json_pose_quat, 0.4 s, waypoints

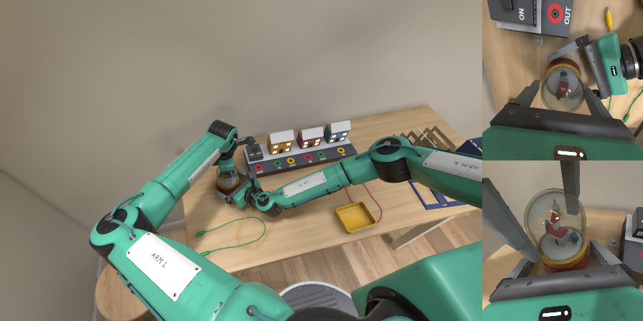R 615 256 21, 78 49 -38, 54 -84 0, 110. L 620 258 81, 0 0 -100, -100 7 0, 92. Base. Camera 135 318 817, 58 -14 -81, -25 -97 -1
{"right": {"position": [0.615, 0.256, 0.021], "rotation": [0.155, -0.799, -0.232, -0.533], "gripper": 0.110}, "left": {"position": [0.620, 0.258, 0.081], "rotation": [0.001, -0.682, 0.731, -0.002], "gripper": 0.092}, "base": [0.000, 0.000, 0.000]}

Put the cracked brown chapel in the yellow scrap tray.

{"right": {"position": [0.613, 0.255, 0.024], "rotation": [0.158, -0.798, -0.236, -0.533]}, "left": {"position": [0.620, 0.259, 0.085], "rotation": [0.001, -0.679, 0.734, -0.002]}}
